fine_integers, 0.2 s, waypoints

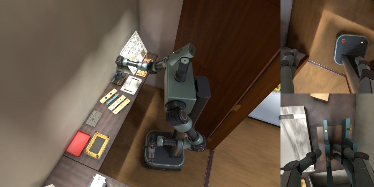R 540 -460 84, 6 -2 -100, 94 -35 6, 26, tips 0 -22 146, 12 21 147, -12 21 147. L 187 281 7, 0 9 -100, 3 -100 -9, 126, tips 0 75 145, 12 -74 147, -12 -74 147. Base. Camera 253 769 1513, 4 -59 -81, -100 -8 1
53970,-45986,8440,25416,17656,541,2569,0,-2202,14556,1152,2076,14688,-1152,2077,14688,18658,28125,674,-30486,-409,-3,12610,0,7514,14544,1152,-7409,14652,-1151,-7409,14653,0,0,0

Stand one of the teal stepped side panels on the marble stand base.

54070,-46083,8504,25414,17653,543,2610,0,-2255,14581,1152,2109,14697,-1152,2109,14697,18673,28127,672,-30486,-410,-8,12610,0,7516,14543,1152,-7410,14652,-1151,-7410,14652,7,4,6
